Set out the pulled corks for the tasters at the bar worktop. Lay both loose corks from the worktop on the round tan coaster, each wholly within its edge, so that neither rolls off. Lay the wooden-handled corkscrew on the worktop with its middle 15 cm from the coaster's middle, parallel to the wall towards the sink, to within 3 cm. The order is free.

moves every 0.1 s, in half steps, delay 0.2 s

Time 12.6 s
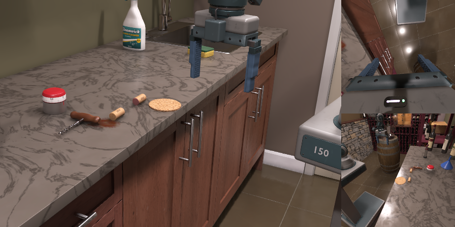C523 R531570445500600500578500437110e605469468

hold
R497502503
R485510511502496504500
R465524526506490508500
R443540543510482513500
R423552561514474517500e453514479
R412562580522466521500e443520471
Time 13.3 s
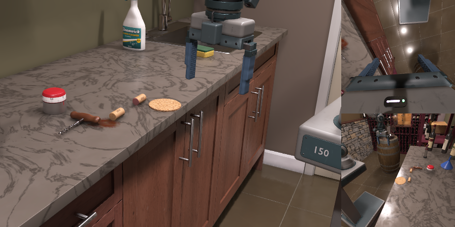C523 R526573449497600503581505441110e600470467

R403568594529458524500e435526466
R400568610535450524500e429532464
R401564618542440522500e426540461
R407556620547432519500e425548456
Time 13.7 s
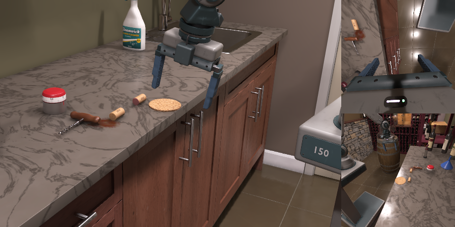C523 R507587467479596517591525467110e586476461

R417546615551428514500e428552452
R429534607555426509500
R440526593556426505500
R453518575553428502500
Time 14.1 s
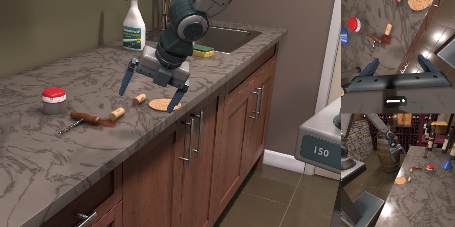C523 R489598493457585532590536524110e570486453

R463512557548434499500e455558454
R473506542542442496500e463550464
R482504531535452495500e470544470
R489502519528464495500e479534475
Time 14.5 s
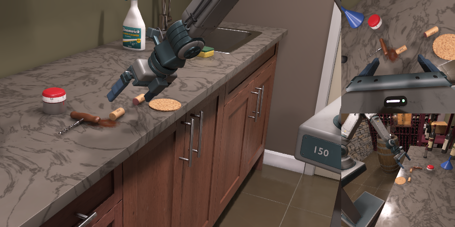C523 R480602508441573535564517575110e560498445

R494502510517476496500e487524484
R496500505507488498500e494512492
hold
hold
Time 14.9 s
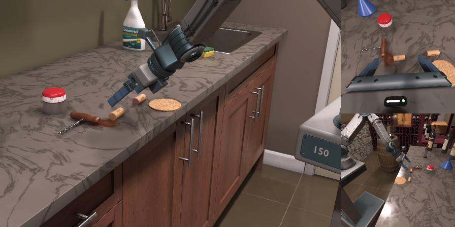C523 R478602512435569532545500589110e557503441

hold
R496510505500500500466
R489524509
R481538510
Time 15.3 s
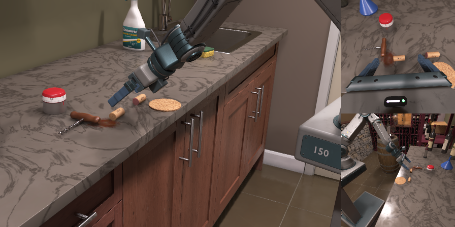C523 R477603512435569532544500590092e556504441

R478546510
R481544510
R485536508
R491524505
